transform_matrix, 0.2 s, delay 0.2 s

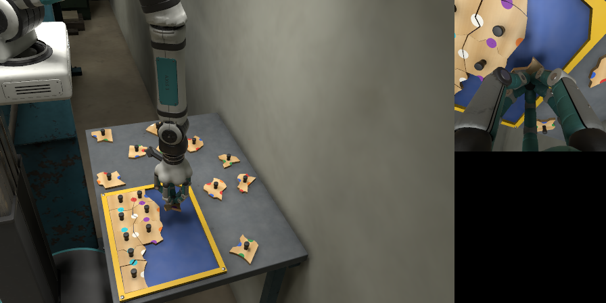R 399 -178 928, 0 0 -100, 93 -37 0, 9, tips 0 -13 145, 12 -4 145, 7 10 145, -7 10 146, -13 -4 145. Base. Camera 219 -977 1751, 31 73 -62, 94 -32 9
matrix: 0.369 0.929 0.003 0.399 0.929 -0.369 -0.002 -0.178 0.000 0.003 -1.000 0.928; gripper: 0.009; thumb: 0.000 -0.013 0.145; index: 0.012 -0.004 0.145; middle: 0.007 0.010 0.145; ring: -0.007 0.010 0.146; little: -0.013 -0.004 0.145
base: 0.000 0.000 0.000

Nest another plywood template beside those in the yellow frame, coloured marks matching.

matrix: 0.128 0.992 0.003 0.333 0.992 -0.128 -0.004 -0.270 -0.003 0.003 -1.000 0.926; gripper: 0.000; thumb: 0.000 0.000 0.137; index: -0.006 0.002 0.133; middle: -0.004 -0.005 0.133; ring: 0.005 -0.006 0.133; little: 0.005 0.002 0.133
